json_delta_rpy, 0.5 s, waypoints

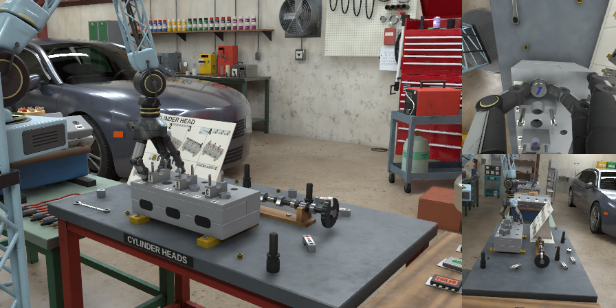R 454 -188 142, 0 0 -100, 96 -27 0, 28, tips 0 -27 175, 30 99 175, 0 24 177, -30 99 175. Camera -809 -1011 524, 89 39 -21, 40 -92 0

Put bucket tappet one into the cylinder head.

{"arm": {"position": {"x": 0.1, "y": 0.1, "z": -0.4}, "grip": 0.37, "thumb": {"thumb_x": 0.0, "thumb_y": -15.6, "thumb_z": 0.8}, "index": {"index_x": 0.0, "index_y": 18.8, "index_z": -12.6}, "middle": {"middle_x": 0.0, "middle_y": 14.8, "middle_z": 0.6}, "ring": {"ring_x": 0.0, "ring_y": 18.8, "ring_z": -12.6}}}
